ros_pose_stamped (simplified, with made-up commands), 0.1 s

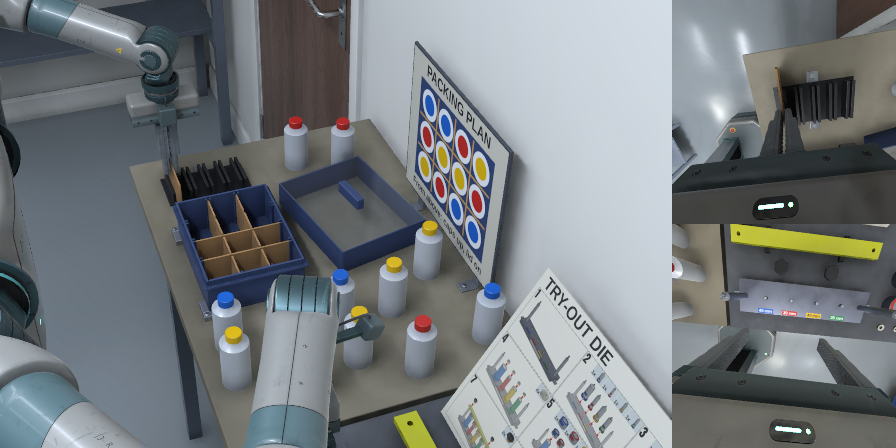R 417 -314 216, 0 0 -100, 0 -100 0, 128. L 391 550 66, 0 0 -100, 100 5 0, 5. Base. Camera 210 -1056 1228, 24 73 -64, 95 -30 1
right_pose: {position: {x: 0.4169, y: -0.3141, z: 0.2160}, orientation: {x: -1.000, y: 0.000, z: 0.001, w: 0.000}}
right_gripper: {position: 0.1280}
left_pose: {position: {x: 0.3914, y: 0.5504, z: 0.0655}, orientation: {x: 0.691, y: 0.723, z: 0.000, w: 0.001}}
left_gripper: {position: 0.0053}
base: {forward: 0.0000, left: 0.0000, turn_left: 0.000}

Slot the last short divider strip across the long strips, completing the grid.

right_pose: {position: {x: 0.4167, y: -0.3140, z: 0.2161}, orientation: {x: -1.000, y: 0.000, z: 0.001, w: 0.000}}
left_pose: {position: {x: 0.3915, y: 0.5503, z: 0.0656}, orientation: {x: 0.690, y: 0.723, z: 0.000, w: 0.001}}
left_gripper: {position: 0.0000}
base: {forward: 0.0000, left: 0.0001, turn_left: 0.000}
